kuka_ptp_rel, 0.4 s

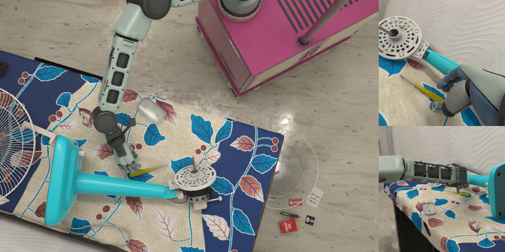R joints 3 56 47 68 22 43 -69, 966 361 61, -12 35 -93, 22 92 32, 28, tips 13 20 104, 18 58 105, 3 62 105, -11 62 102, -23 63 92. Camera 784 449 1352, -4 -9 -100, -88 47 0

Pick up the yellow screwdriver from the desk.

PTP_REL {A1 -0.92, A2 1.18, A3 -0.12, A4 -0.82, A5 -0.15, A6 -0.66, A7 -0.29}
GRIP(30.4)
SET_thumb({thumb_x 0.0, thumb_y -2.3, thumb_z 0.2})
SET_index({index_x 0.0, index_y 2.4, index_z 0.2})
